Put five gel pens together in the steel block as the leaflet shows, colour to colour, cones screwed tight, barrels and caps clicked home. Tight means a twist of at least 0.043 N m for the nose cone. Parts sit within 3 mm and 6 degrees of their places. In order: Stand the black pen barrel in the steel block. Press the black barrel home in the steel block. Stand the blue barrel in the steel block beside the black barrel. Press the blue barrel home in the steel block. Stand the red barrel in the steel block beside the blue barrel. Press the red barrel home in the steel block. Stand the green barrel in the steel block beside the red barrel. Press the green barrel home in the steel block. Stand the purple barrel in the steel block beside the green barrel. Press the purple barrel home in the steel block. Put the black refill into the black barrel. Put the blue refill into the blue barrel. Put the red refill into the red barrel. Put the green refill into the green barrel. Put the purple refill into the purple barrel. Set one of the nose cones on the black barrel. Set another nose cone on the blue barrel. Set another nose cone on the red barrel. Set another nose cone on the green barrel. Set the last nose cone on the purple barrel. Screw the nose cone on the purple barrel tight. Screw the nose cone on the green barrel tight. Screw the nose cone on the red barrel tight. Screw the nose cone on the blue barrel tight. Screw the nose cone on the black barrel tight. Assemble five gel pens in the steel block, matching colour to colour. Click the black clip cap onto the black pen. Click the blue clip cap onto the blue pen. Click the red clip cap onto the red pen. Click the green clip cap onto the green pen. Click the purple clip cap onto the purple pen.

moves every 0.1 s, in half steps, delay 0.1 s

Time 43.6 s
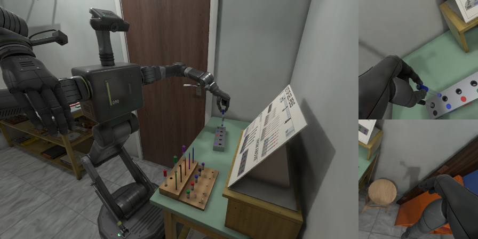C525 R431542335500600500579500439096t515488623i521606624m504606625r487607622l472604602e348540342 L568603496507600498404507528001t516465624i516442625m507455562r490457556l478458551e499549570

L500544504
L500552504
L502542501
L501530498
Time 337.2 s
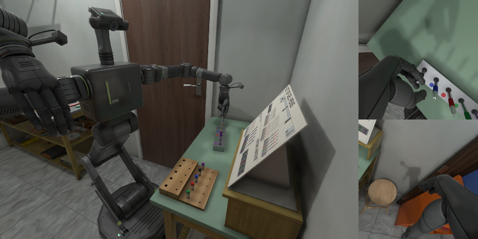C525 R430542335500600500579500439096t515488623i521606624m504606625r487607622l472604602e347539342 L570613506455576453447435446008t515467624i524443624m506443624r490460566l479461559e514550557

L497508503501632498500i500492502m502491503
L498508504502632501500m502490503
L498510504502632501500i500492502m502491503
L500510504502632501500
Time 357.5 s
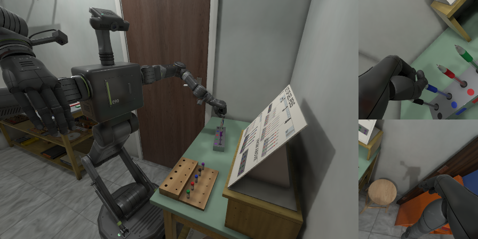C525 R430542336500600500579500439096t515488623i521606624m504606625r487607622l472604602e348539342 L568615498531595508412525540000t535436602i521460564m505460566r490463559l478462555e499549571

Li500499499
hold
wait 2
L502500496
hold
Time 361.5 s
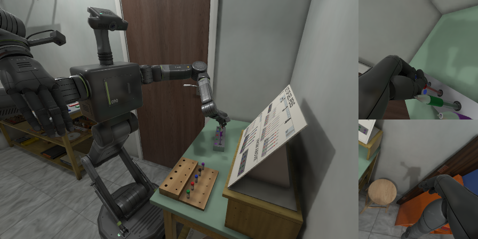C525 R430542335500600500579500439096t515488623i521606624m504606625r487607622l472604602e348539342 L563624483509595531424526441000t535434602i521457563m506460563r490463559l478462555e531546519

L496538516502574505500m500500502e474528589
L498536516502574505500e464532604
L499536519502574505500e457526601
L500536517502576505500i500503500m499500503e448518600
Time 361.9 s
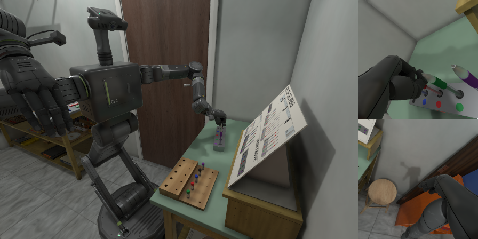C525 R430542335500600500579500439096t515488623i521606624m504606625r487607622l472604602e348539342 L564624484525594522404527490000t534435602i521456564m506460562r490463559l478462555e524549541

L500536517504574506500e444510596
L500536517505574504500
L502532516505572504500i500504499m499500504
L502514512502558505500
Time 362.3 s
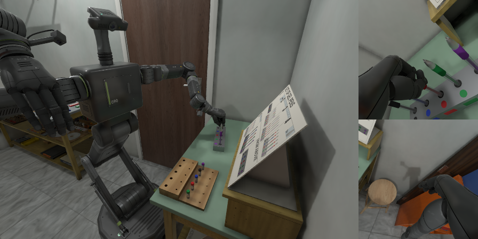C525 R430542335500600500579500439096t515488623i521606624m504606625r487607622l472604602e348539342 L565624485532594511409528532000t534435602i520457565m506460562r490463559l478462555e516549555

L504492506502540505500m499499504
L504462502501522503500i501503498
L503438499i501503497
L498446499i500501498
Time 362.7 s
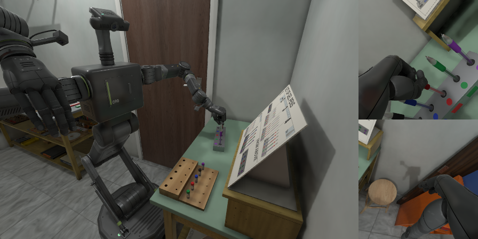C525 R431542335500600500579500439096t515488623i521606624m504606625r487607622l472604602e348539342 L565618485532595504419525553000t535436602i521460564m505460566r490463559l478462555e505549566

L498476499i500499500m501500498
hold
Li500499500
Li500499500m500500499
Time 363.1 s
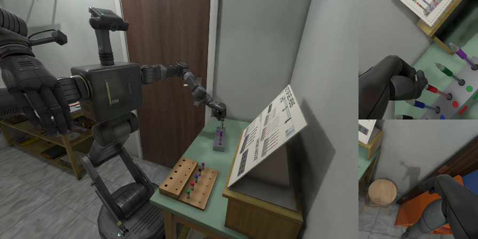C525 R430542335500600500579500439096t515488623i521606624m504606625r487607622l472604602e348539342 L565615485532595504419525553000t535436602i521459564m506460565r490463559l478462555e504548566

hold
hold
L501500498
hold
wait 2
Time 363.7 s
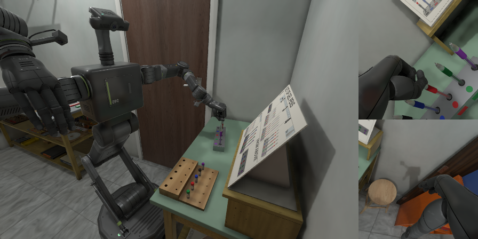C525 R430542335500600500579500439096t515488623i521606624m504606625r487607622l472604602e348539342 L565616485532595504419525553000t535435602i521458564m505460564r490463559l478462555e505548566

L497492486499464502500
L491484475499428502500
L485484457500404500500e608486369
L483492446502394501500e612490326
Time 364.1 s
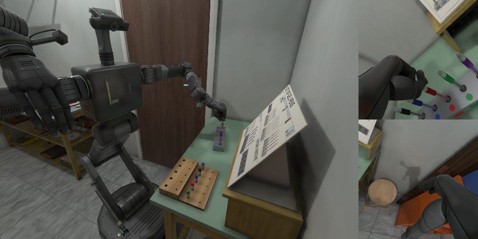C525 R430541336500600500579500439096t515488623i521606624m504606625r487607622l472604602e348539342 L564614483528595512407525526000t535435602i521458564m505460564r490463559l478462555e511548560

L484502439503386499500e599502301
L483514446502382501500e569520306
L485516462504406500500e537522355
L490508481504448502500e515510420
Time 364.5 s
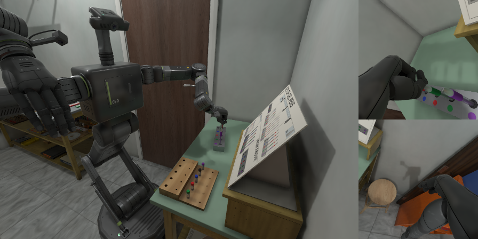C525 R431542335500600500579500439096t515488623i521606624m504606625r487607622l472604602e348539342 L560616472510595529417525450000t535435602i521458564m505460564r490463559l478462555e531549519

L495502496502482501500
hold
hold
hold
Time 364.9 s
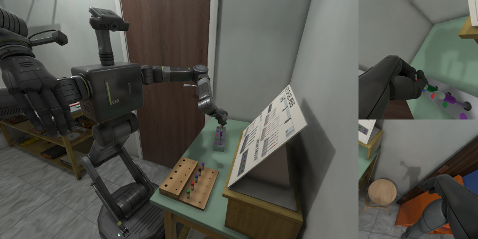C525 R431542335500600500579500439096t515488623i521606624m504606625r487607622l472604602e348539342 L560616471508595531421525444000t535435602i521458564m505460564r490463559l478462555e532549516

hold
L500514500e500498494
L499528502e502494486
L499534502
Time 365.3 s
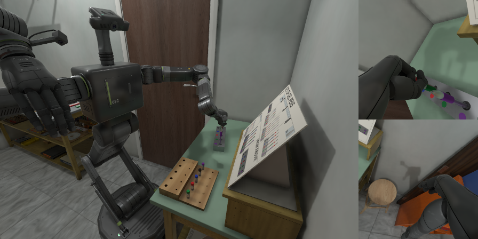C525 R431542335500600500579500439096t515488623i521606624m504606625r487607622l472604602e348539342 L560619471508595531421525444000t535435602i521458564m505460564r490463559l478462555e532549514

L499530502500502500500
L501530503500512500500
L501530503500522500500
L498532506500534500500
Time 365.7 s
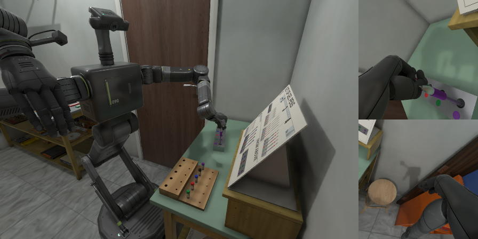C525 R430542335500600500579500439096t515488623i521606624m504606625r487607622l472604602e348539342 L560624471511595530417526450000t535435602i521458563m506459564r490463559l478462555e532550514

L496534509499542502500
L497536514500554504500
L498538516502564505500
L497538518502568505500
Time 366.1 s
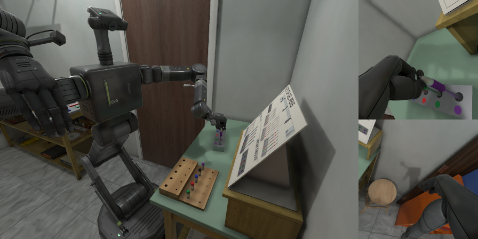C525 R430542335500600500579500439096t515488623i521606624m504606625r487607622l472604602e348539342 L560624471520595525407527475000t535435602i521457563m506460563r490463559l478462555e531550521

L499538519502570505500i500502501
L501538518504570506500m500500502e463512595
L501536518505570504500e455514598
L501536518505570504500m499500503
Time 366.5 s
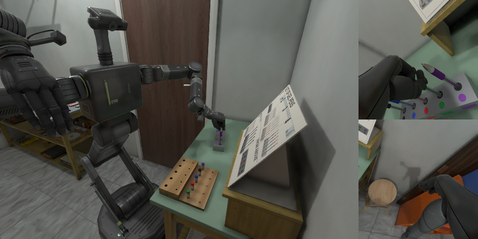C525 R430542335500600500579500439096t515488623i521606624m504606625r487607622l472604602e348539342 L561624472531594512407527525000t534435602i521457563m506460562r490463559l478462555e523549543

L502532516505568504500i500503500m499500503
L504514510503556503500
L504492506503540503500i500504500m500500503
L503464503503522503500m500499503
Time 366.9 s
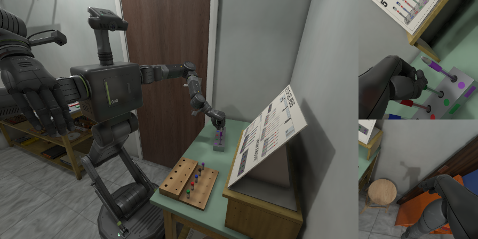C525 R430542335500600500579500439096t515488623i521606624m504606625r487607622l472604602e348539342 L561624472533594502422526556000t534435602i521457564m505461563r490463559l478462555e516549554

L502440501
L500448500i500500499
Li500499500m500500499
Lm500500498
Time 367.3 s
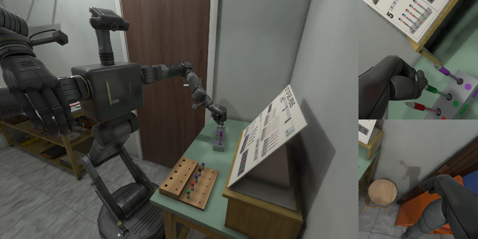C525 R430542335500600500579500439096t515488623i521606624m504606625r487607622l472604602e348539342 L562615473532595501425525561000t535436602i521459564m505460566r490463559l478462555e512547559

Li500499500
hold
L499496493500480500500
L495490487500446500500
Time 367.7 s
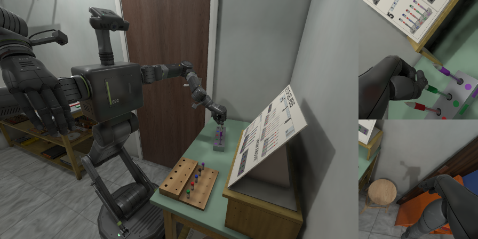C525 R431542335500600500579500439096t515488623i521606624m504606625r487607622l472604602e348539342 L562616473532595501424525561000t535435602i521458564m505460564r490463559l478462555e512547559

L491484475500416500500e578484389
L489486463500400500500e588486342
L487490453501392498500e580496319
L484500448502388501500e560514311
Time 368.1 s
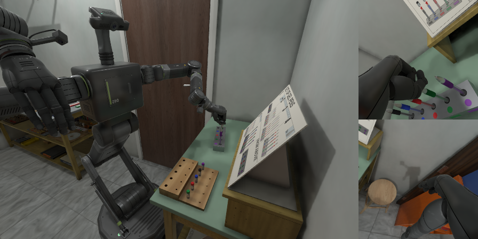C525 R430542335500600500579500439096t515488623i521606624m504606625r487607622l472604602e348539342 L560613468526595517404525511000t535435602i521458564m505460564r490463559l478462555e524545541

L484508450502388501500e536512316
L486514460504390502500e515492331
L490514472502402501500e501478360
L495506485503440499500e496484414
